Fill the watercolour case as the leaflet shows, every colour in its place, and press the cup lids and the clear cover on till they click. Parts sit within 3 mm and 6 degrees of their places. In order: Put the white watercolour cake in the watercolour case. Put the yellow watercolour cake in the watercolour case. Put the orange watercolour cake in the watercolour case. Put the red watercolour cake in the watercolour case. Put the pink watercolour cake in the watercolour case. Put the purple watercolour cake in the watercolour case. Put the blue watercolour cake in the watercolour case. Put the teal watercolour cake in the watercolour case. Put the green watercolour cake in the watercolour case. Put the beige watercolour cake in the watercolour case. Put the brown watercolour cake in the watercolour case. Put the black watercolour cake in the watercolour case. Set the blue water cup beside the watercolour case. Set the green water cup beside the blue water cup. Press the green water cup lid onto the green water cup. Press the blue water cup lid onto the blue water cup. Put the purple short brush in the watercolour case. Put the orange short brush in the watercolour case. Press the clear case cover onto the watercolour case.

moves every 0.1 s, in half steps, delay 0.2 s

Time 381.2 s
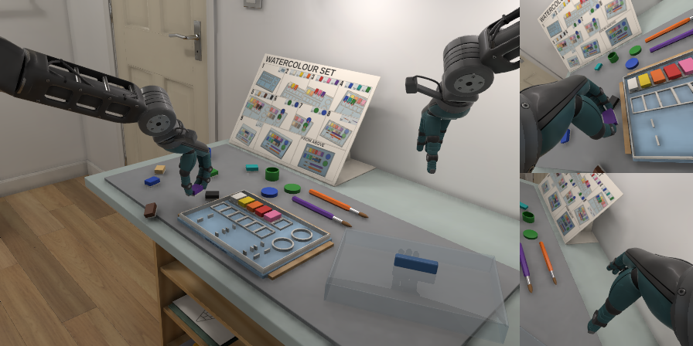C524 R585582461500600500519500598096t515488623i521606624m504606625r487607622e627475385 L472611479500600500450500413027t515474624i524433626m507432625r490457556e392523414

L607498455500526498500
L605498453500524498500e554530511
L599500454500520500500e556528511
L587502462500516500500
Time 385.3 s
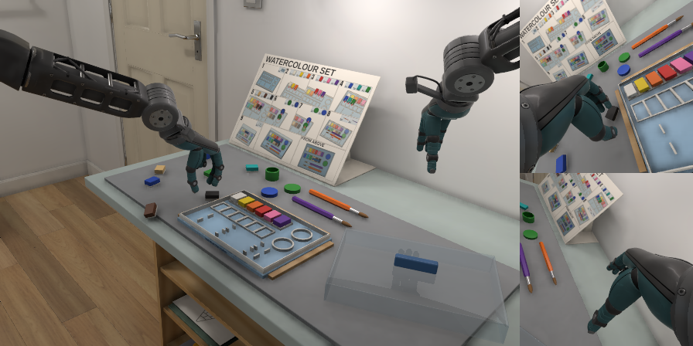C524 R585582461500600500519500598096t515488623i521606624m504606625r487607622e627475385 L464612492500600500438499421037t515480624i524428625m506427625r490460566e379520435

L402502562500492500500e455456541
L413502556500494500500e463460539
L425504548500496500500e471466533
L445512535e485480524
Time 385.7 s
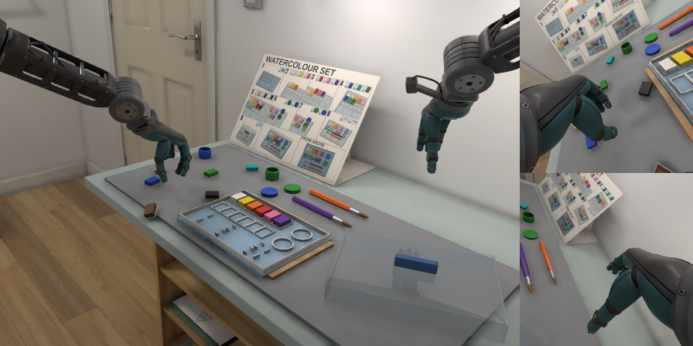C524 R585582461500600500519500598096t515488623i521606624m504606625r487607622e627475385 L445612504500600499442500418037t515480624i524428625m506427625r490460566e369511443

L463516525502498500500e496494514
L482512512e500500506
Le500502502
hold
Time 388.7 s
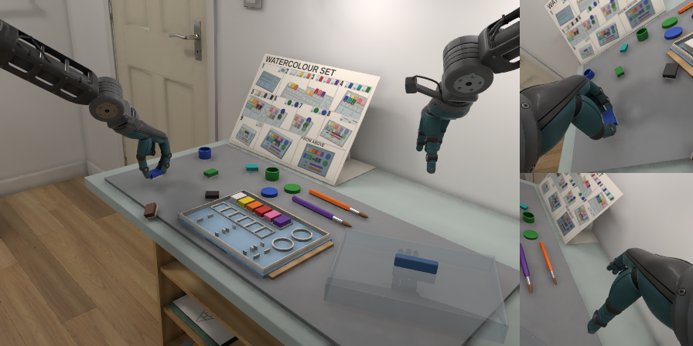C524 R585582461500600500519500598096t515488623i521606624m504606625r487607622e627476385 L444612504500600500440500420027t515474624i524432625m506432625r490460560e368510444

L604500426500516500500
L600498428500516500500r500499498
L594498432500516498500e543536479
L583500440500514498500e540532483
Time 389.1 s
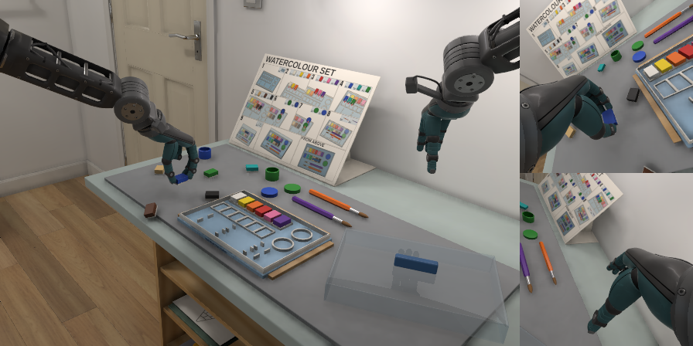C524 R585582461500600500519500598096t515488623i521606624m504606625r487607622e627476385 L462611491500600500433500426027t515474624i524432625m506432625r490459558e376518437

L571504450500510500500e540530481
L555510461498506500500
L537516475
L518516486
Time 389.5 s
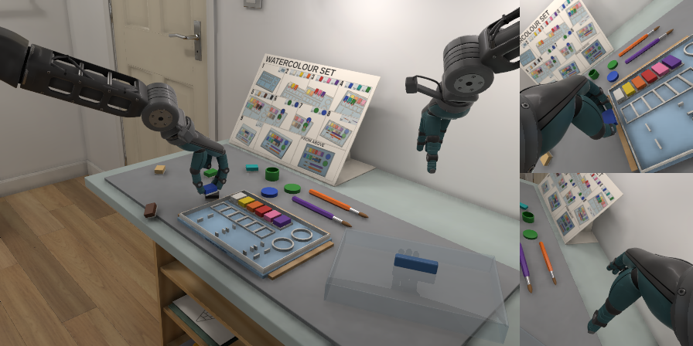C524 R585582461500600500519500598096t515488623i521606624m504606625r487607622e627476385 L479612479500600500427500432027t515474624i524432625m506432625r490458556e384524433

L506510492
hold
L500500500
hold
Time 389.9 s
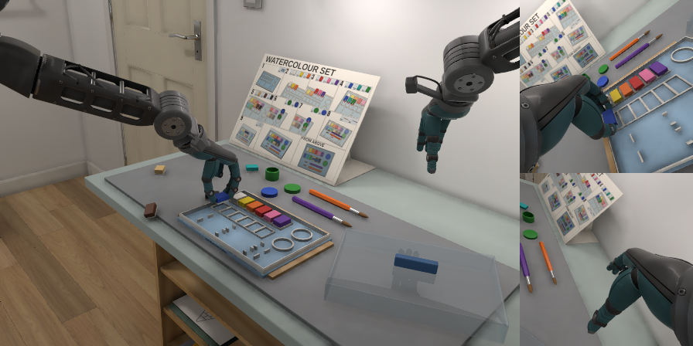C524 R585582461500600500519500598096t515488623i521606624m504606625r487607622e627476385 L482614477500600500427500432027t515474624i524432625m506432625r490458556e387526432

L500502500
L500510500500498500500
L500518500
L500520500500498500500
L500514500500498500500
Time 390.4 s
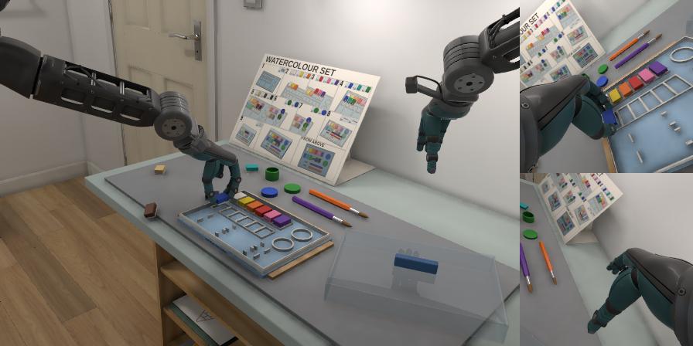C524 R585582461500600500519500598096t515488623i521606624m504606625r487607622e627475385 L482616477500600500427500432027t515474624i524432625m506432625r490458556e388527431

L500510500
L500506500
hold
hold
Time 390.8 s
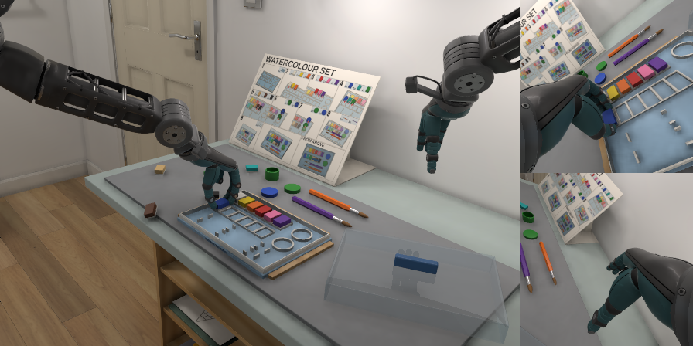C524 R585582461500600500519500598096t515488623i521606624m504606625r487607622e627475385 L482618477500600500428500431027t515474624i524432625m506432624r490458556e389527431

Lt501493498i499504499m500503499
L498500498t499500500i500501500m499500500
Lt500502500i500498500m500498500
L496496498t500503500i500496500m500496500
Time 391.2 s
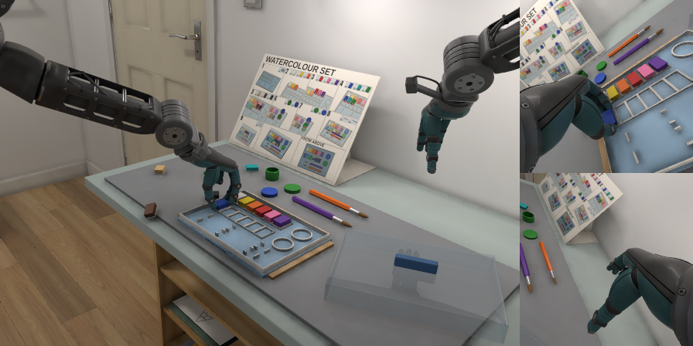C524 R585582461500600500519500598096t515488623i521606624m504606625r487607622e627476385 L482618477500600500428500431029t515475624i524432625m506432624r490458556e389527431

L498482502t500503500
L502470512
L511468536500506500500i500499500m500501500r500501502
L519474560500514500500m500500501r500501505
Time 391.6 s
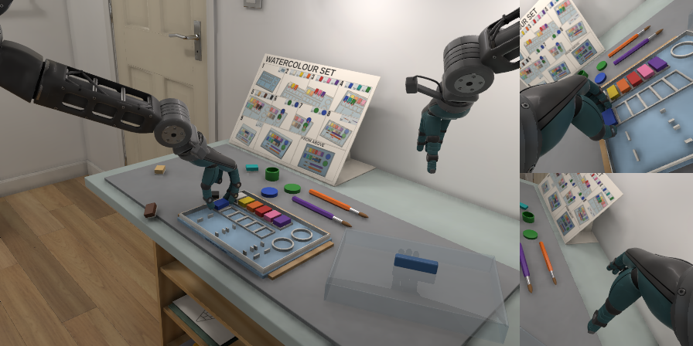C524 R585582461500600500519500598096t515488623i521606624m504606625r487607622e627475385 L481616477500600500428500431035t515478624i524428625m506428624r490458556e388526431

L524486585500524500500r500501505
L528494595500530500500r500501506
L530500599500534500500r500501505
L530500597500534500500
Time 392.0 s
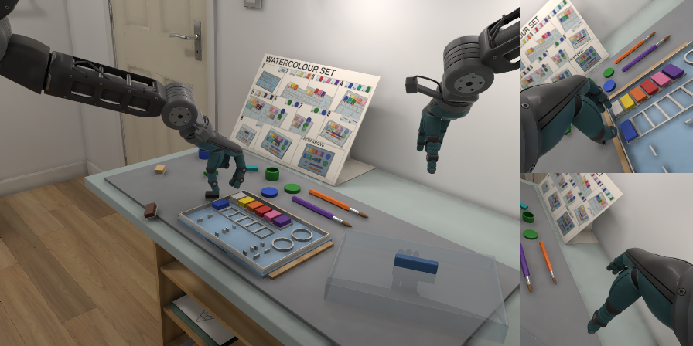C524 R585582461500600500519500598096t515488623i521606624m504606625r487607622e627476385 L486612492500600500419500442036t515479624i524428625m506428625r490459562e387528450

L528500597498536500500r500500502
L526500597498536500500
L528498599500536500500
L528500595500534500500
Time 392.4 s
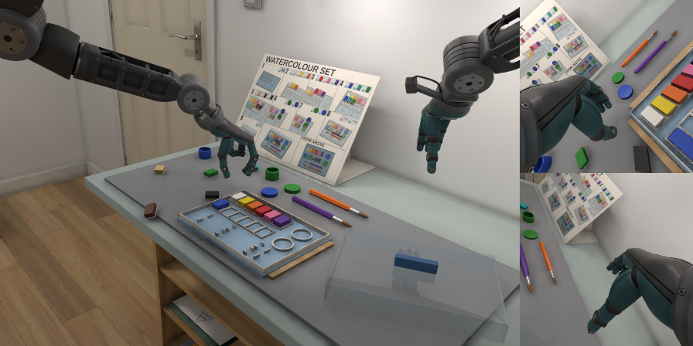C524 R585582461500600500519500598096t515488623i521606624m504606625r487607622e627476385 L491612511499600500407499464036t515479624i524428625m506428625r490460566e392525476

L526502589498528500500
L522504579498522498500
L517512556500514498500
L511520534500508500500
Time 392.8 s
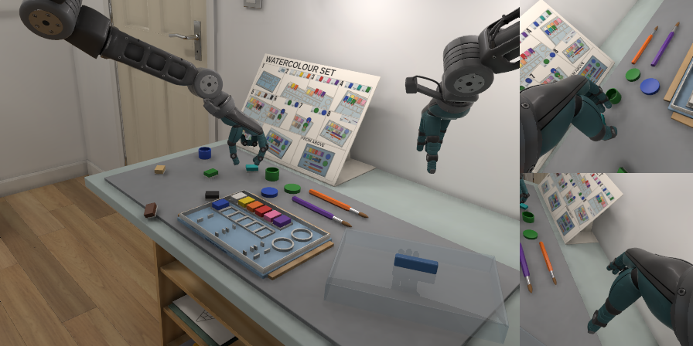C524 R585582461500600500519500598096t515488623i521606624m504606625r487607622e627476385 L496612530499600500401499483036t515479624i524428625m506428625r490460566e403518495

L506516514500504500500
hold
hold
hold
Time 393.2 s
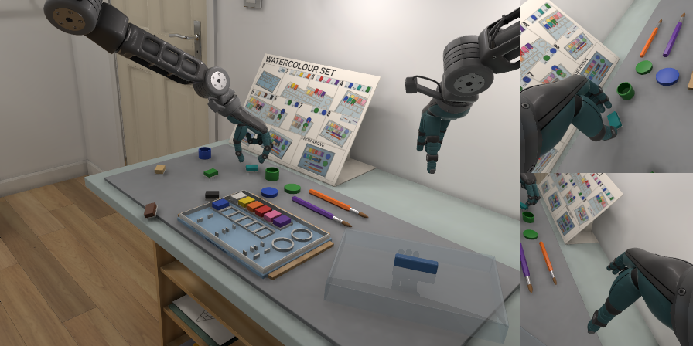C524 R585582461500600500519500598096t515488623i521606624m504606625r487607622e627476385 L498615534500600500401500487036t515479624i524428625m506428625r490460566e408519497

hold
L500512498
L500524498
L502526498
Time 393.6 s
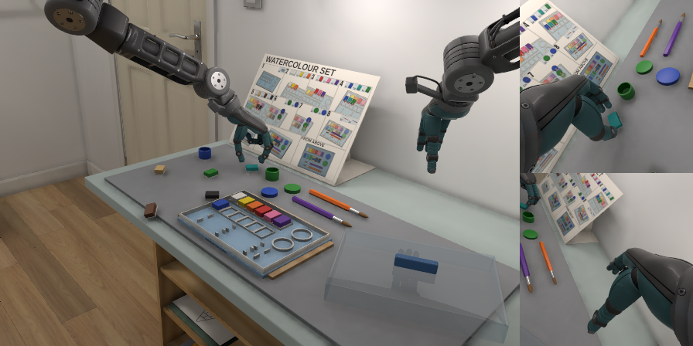C524 R585582461500600500519500598096t515488623i521606624m504606625r487607622e627475385 L498615534500600500401500487036t515479624i524428625m506428625r490460566e408519497

L502520498
L500512500
L500508500
hold
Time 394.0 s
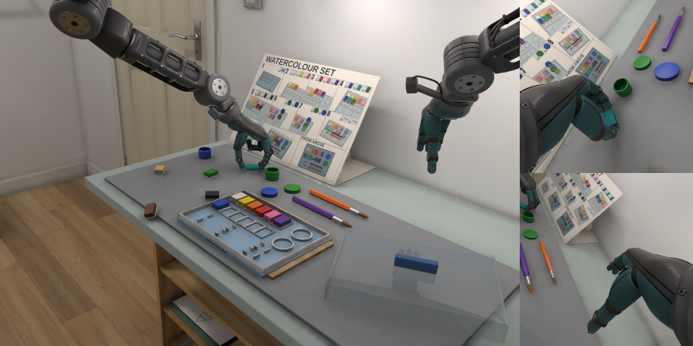C524 R585582461500600500519500598096t515488623i521606624m504606625r487607622e627475385 L498620534499600500401499487036t515479624i524428625m506428625r490460566e410521496

hold
hold
Lt500495500i500505500m500505500
hold
Lt500495500i500505500m500505500
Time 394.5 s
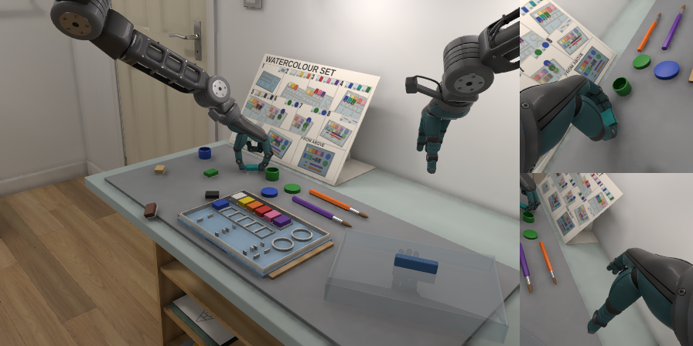C524 R585582461500600500519500598096t515488623i521606624m504606625r487607622e627475385 L498620534500600500401500487034t515478624i524429626m506429625r490460566e411521496

Lt500499500i500501500m500501500
Lt501494498i499503499m500503498r500500499
Lt501488497i499506499m500505498r500500497
L498498500t501485496i499507498m500507497
L498480498r500500497
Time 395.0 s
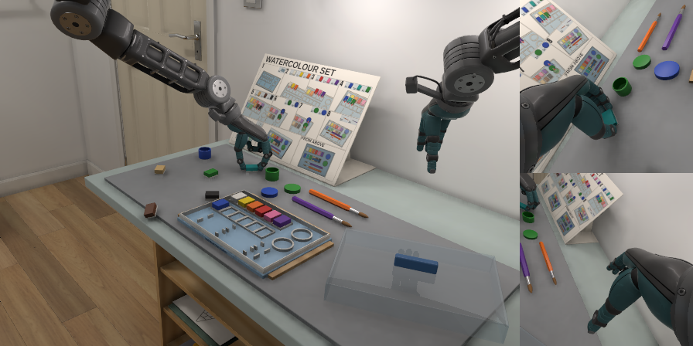C524 R585582461500600500519500598096t515488623i521606624m504606625r487607622e627475385 L498620534500600500401500487028t515475624i524432626m506432625r490460565e411521496

L498462490t501486497i499507498r500500497e474480509
L493454466500492500500m499507498e454482497
L488462436498484500500r500500497
L482478402498474500500
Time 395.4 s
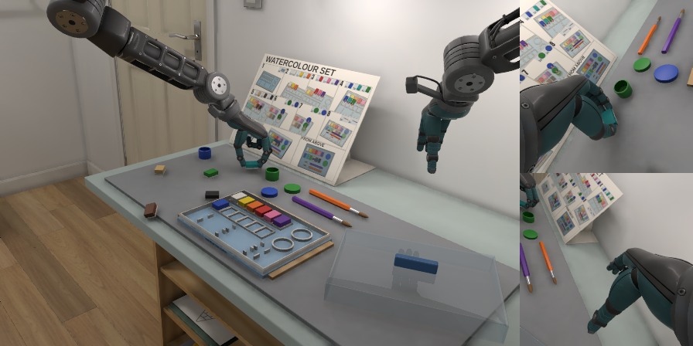C524 R585582461500600500519500598096t515488623i521606624m504606625r487607622e627475385 L497614532500600501401500485027t515475624i523432625m507432625r490460561e405518497

L481490390500468500500r500499497
L481498386500464500500
L479500389500462500500
L481500390502462500500r500499499
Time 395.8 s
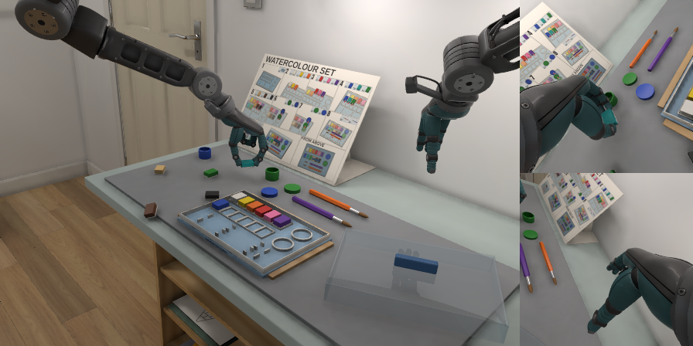C524 R585582461500600500519500598096t515488623i521606624m504606625r487607622e627475385 L494611514500600500405499469027t515475624i523432625m506432625r490459558e394523480

L479500389502462502500
L481500394502466502500
L480502399502470500500r500499499
L484504412502476500500
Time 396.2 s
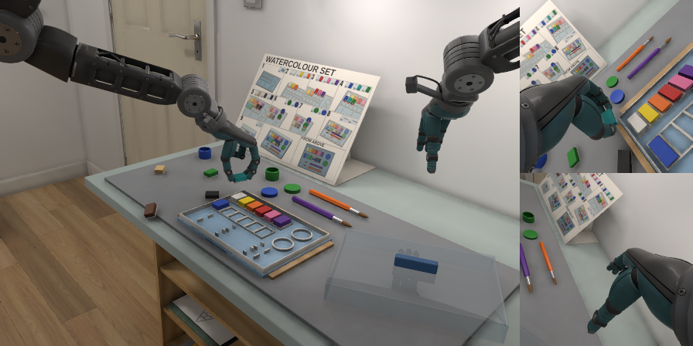C524 R585582461500600500519500598096t515488623i521606624m504606625r487607622e627475385 L489611489499600500418499443027t515475624i523432625m506432625r490458557e389528453

L486508424500482500500
L491514448500490500500
L495518468
L498514486
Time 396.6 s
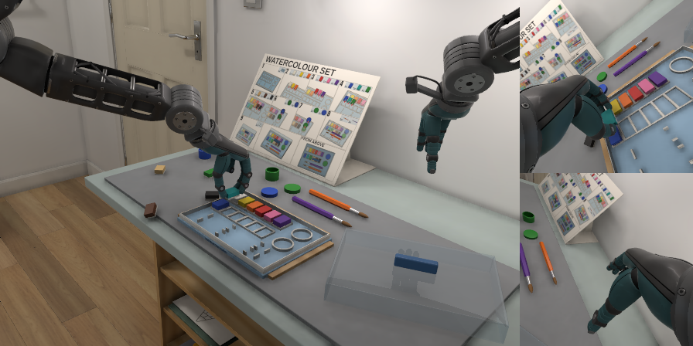C524 R585582461500600500519500598096t515488623i521606624m504606625r487607622e627475385 L487612474500600500426500432027t515475624i523432625m506432625r490457556e389527434

L498506496500500502500
L500502500
hold
hold
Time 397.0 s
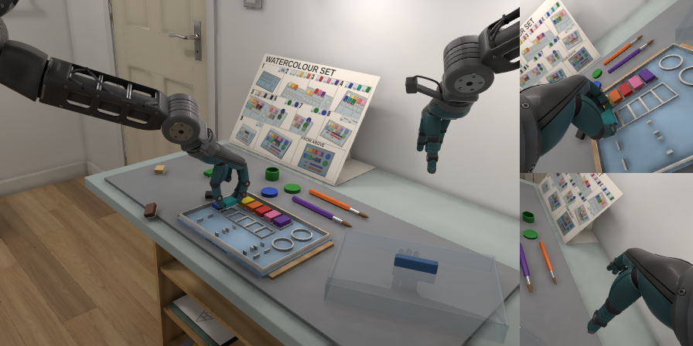C524 R585582461500600500519500598096t515488623i521606624m504606625r487607622e627475385 L486614472499600500427499432027t515475624i523432625m506432625r490457556e389528433

L502508500500502500500
L502518500500504500500
L502520498
L500514498t500486496m500506498
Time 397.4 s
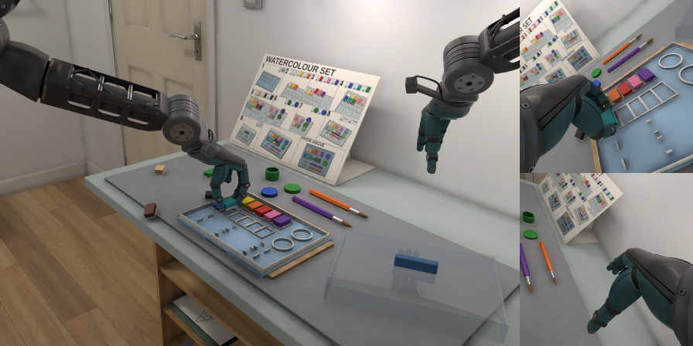C524 R585582461500600500519500598096t515488623i521606624m504606625r487607622e627475385 L486616472499600500426499433027t515475624i523432625m506432625r490457556e390528433

L500508498
L500506500
L500504500
hold
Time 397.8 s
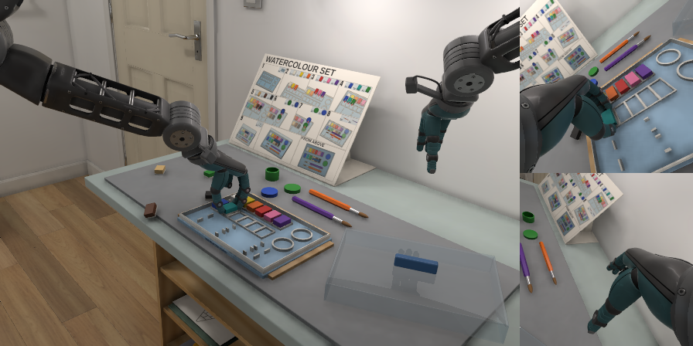C524 R585582461500600500519500598096t515488623i521606624m504606625r487607622e627475385 L487618472499600500425499433027t514475624i523432625m506432625r490457556e391529433

hold
Lt500493498i500504499m500503499
L498500498t500500501i500501500m500501500
L496500498t500502500i500498500m500498500
L496496498t500503500i500496500m500496500
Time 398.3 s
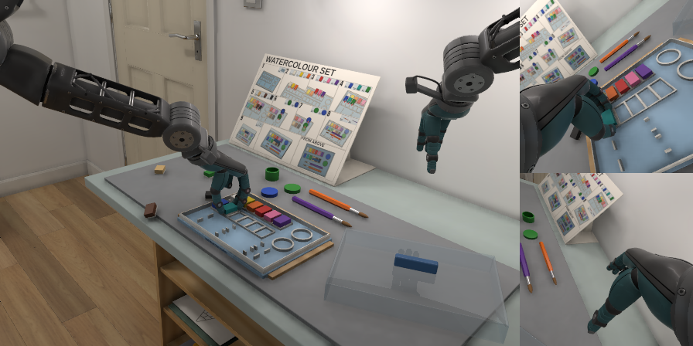C524 R585582461500600500519500598096t515488623i521606624m504606625r487607622e627476385 L487618472499600500425499433029t514476624i524432625m506432625r490457556e391529433

L496484504
L494472514t500501500
L489472540e479492536
L482480566500498500500i500499500m500499500r500502504e479494552
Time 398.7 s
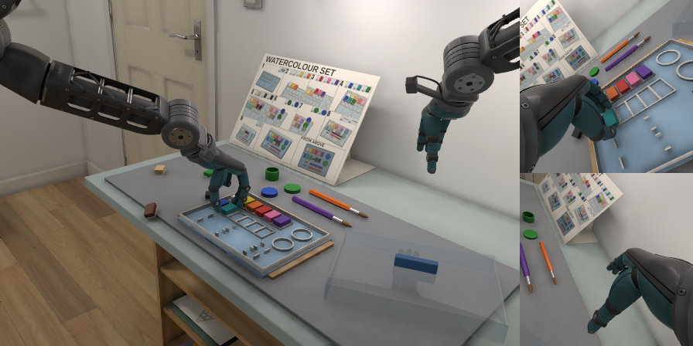C524 R585582461500600500519500598096t515488623i521606624m504606625r487607622e627475385 L486615472499600500425499434035t514478624i524429625m506428625r490457556e389528434

L476488589500496500500t501500500r500503506e483496562
L472496601500494500500t501501500r500503507e486494564
L469500609500494500500r500501506
L469500611500494500500
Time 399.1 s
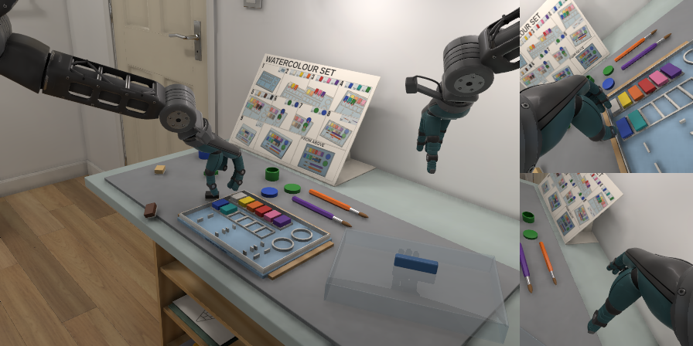C524 R585582461500600500519500598096t515488623i521606624m504606625r487607622e627475385 L481613491499600500427499431036t515479624i524428625m506428625r490461562e385527445

L469498609500494498500r500499502
L469500605500494498500r500499501
L474502597500494500500
L478504583500496500500
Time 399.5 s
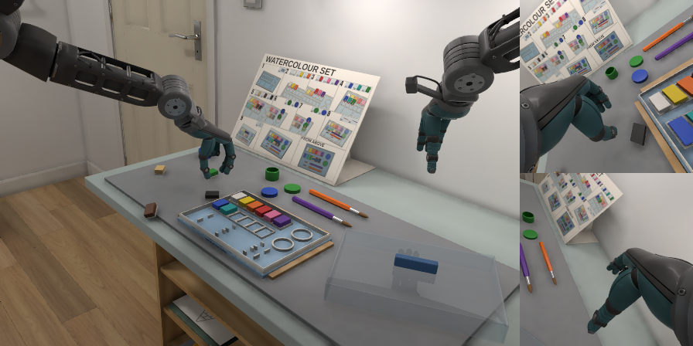C524 R585582461500600500519500598096t515488623i521606624m504606625r487607622e627475385 L475612510500600500430500429036t515479624i524428625m506428625r490460565e384525458

L485510560
L487516540
L494514520
hold
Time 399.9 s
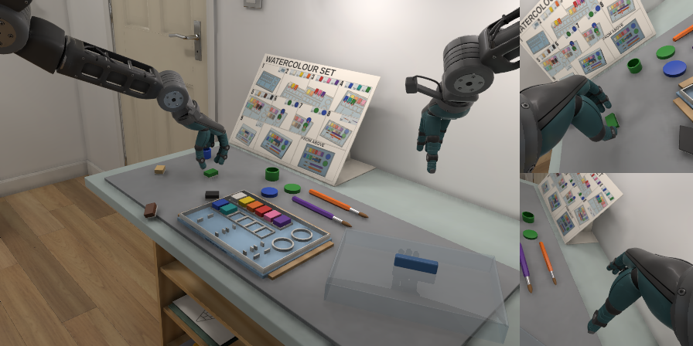C524 R585582461500600500519500598096t515488623i521606624m504606625r487607622e627475385 L471615524500600500431500428036t515479624i524428625m506428625r490460566e385524466

hold
hold
L500512498
L500522498
L500526498
